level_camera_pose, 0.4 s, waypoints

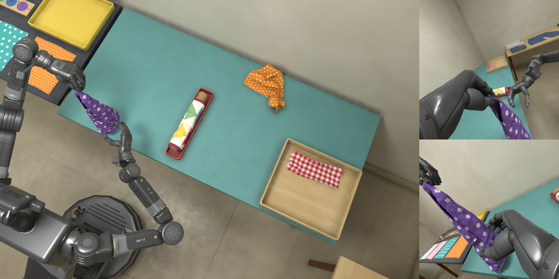R -425 1423 455, -80 24 55, 54 -14 83, 46, tips 15 16 124, 21 77 125, 4 77 125, -13 77 122, -28 80 109. L -493 1209 550, 28 90 -32, -93 34 14, 0, tips 14 -40 125, 21 -51 126, 4 -48 126, -12 -47 122, -27 -49 110. Base. Camera 1626, 1 96 28, 100 -1 0
R394856364420524555554486583046t500500500i500500500m500500500r500500500l500500500 L377802387528590468407534514000t500500500i500500500m500500500r500500500l500500500 B500500500

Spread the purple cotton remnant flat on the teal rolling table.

R387856367427529561561487579046 L377802387528590467407534515000t502484495i499508497m501504497r500499500
